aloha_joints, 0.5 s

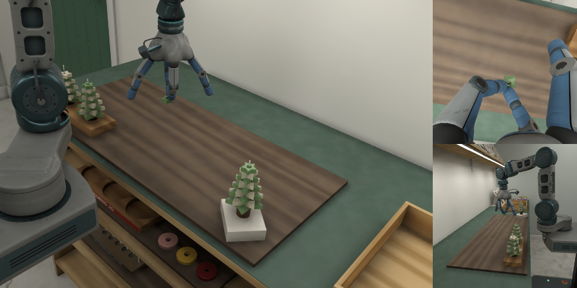R joints -48 72 -4 112 0 72 -80, 448 -1 164, 0 0 -100, 57 82 0, 0, tips 0 -9 157, 98 0 156, 0 10 157, -98 0 156. Torso joints 564. Base. Camera -202 -710 639, 64 54 -54, 67 -74 6
[-0.833, 1.253, -0.067, 1.951, 0.005, 1.252, -1.392, 0.00, 0.000, -0.009, 0.157, 0.098, 0.000, 0.156, 0.000, 0.010, 0.157, -0.098, 0.000, 0.156, 0.564, 0.000, 0.000, 0.000]

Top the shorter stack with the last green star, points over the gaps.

[-1.052, 1.150, -0.194, 1.965, -0.003, 1.371, -1.053, 0.00, 0.000, 0.004, 0.150, 0.099, 0.000, 0.155, 0.000, -0.010, 0.145, -0.099, 0.000, 0.155, 0.564, 0.000, 0.000, 0.000]
